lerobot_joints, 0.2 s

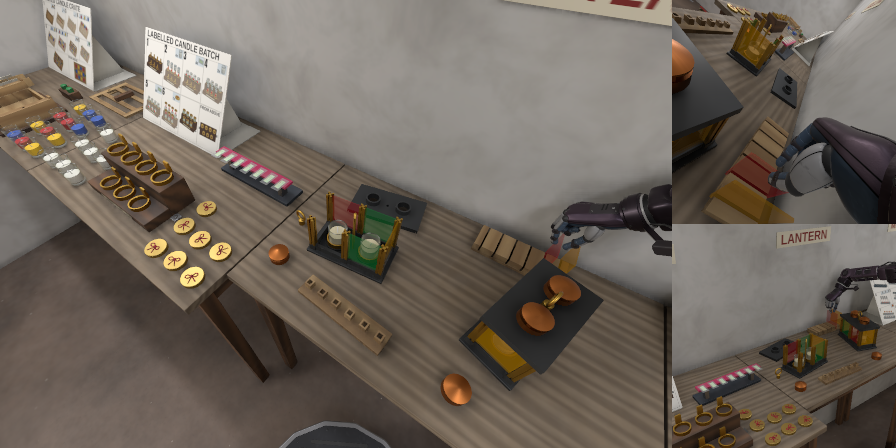R joints 80 62 -99 48 138 -64 -84, 520 -434 104, 1 0 -100, 59 80 0, 2, tips 13 29 105, 13 50 106, 6 37 62, -8 34 55, -17 33 50. Torso joints 673. Base. Head 4 50. Camera 128 2 590, 64 5 -76, 7 -100 0
{"j1.pos": 80.4, "j2.pos": 62.2, "j3.pos": -99.4, "j4.pos": 47.5, "j5.pos": 137.7, "j6.pos": -64.3, "j7.pos": -83.5, "grip.pos": 3, "thumb_x.pos": 13.0, "thumb_y.pos": 28.7, "thumb_z.pos": 104.9, "index_x.pos": 13.4, "index_y.pos": 49.9, "index_z.pos": 105.8, "middle_x.pos": 5.6, "middle_y.pos": 37.1, "middle_z.pos": 62.1, "ring_x.pos": -8.1, "ring_y.pos": 33.9, "ring_z.pos": 55.4, "little_x.pos": -17.5, "little_y.pos": 33.0, "little_z.pos": 49.8, "t1.pos": 673.1, "forward.pos": 0.0, "left.pos": 0.0, "turn_left.pos": 0.0, "pan.pos": 4.0, "tilt.pos": 49.8}

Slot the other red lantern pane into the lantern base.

{"j1.pos": 80.3, "j2.pos": 61.3, "j3.pos": -102.6, "j4.pos": 46.2, "j5.pos": 140.5, "j6.pos": -63.2, "j7.pos": -85.5, "grip.pos": 0, "thumb_x.pos": 13.0, "thumb_y.pos": 34.7, "thumb_z.pos": 104.9, "index_x.pos": 14.4, "index_y.pos": 43.9, "index_z.pos": 105.8, "middle_x.pos": 5.6, "middle_y.pos": 37.1, "middle_z.pos": 61.6, "ring_x.pos": -8.2, "ring_y.pos": 34.0, "ring_z.pos": 55.3, "little_x.pos": -17.7, "little_y.pos": 33.0, "little_z.pos": 49.6, "t1.pos": 673.0, "forward.pos": 0.0, "left.pos": 0.1, "turn_left.pos": 0.0, "pan.pos": 3.9, "tilt.pos": 49.8}
